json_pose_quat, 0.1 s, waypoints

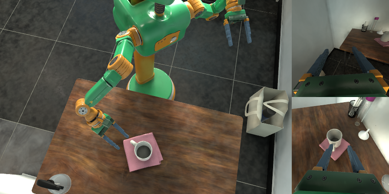R 425 -409 930, 65 27 -71, 39 -92 0, 48. L 317 270 1006, 88 -32 -34, -33 -94 5, 80. Camera 625 -399 1883, -31 18 -93, 51 86 -1
{"right": {"position": [0.425, -0.409, 0.930], "rotation": [0.074, -0.907, -0.183, -0.371], "gripper": 0.048}, "left": {"position": [0.317, 0.270, 1.006], "rotation": [0.115, 0.809, -0.122, 0.564], "gripper": 0.080}}

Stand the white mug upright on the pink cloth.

{"right": {"position": [0.421, -0.410, 0.931], "rotation": [0.073, -0.907, -0.187, -0.369]}, "left": {"position": [0.317, 0.271, 1.006]}}
